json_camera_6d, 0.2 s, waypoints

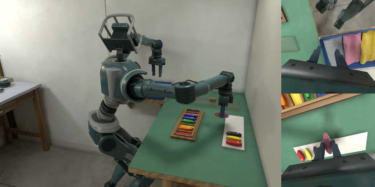R 440 114 1262, 2 93 36, 38 -34 86, 22. L 114 -133 1637, 3 94 35, -76 -21 62, 45. Base. Camera 658, -3 -93 -36
{"right": {"position": [0.440, 0.114, 1.262], "rotation": [-0.925, -0.117, 0.362, 0.380, -0.337, 0.861], "gripper": 0.022}, "left": {"position": [0.114, -0.133, 1.637], "rotation": [-0.655, 0.282, -0.701, -0.755, -0.213, 0.620], "gripper": 0.045}, "base": [0.000, 0.000, 0.000]}

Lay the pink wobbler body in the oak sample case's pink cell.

{"right": {"position": [0.411, 0.102, 1.295], "rotation": [-0.921, -0.125, 0.369, 0.389, -0.336, 0.858], "gripper": 0.019}, "left": {"position": [0.115, -0.132, 1.638], "rotation": [-0.646, 0.285, -0.708, -0.763, -0.210, 0.611], "gripper": 0.045}, "base": [0.000, 0.000, 0.000]}
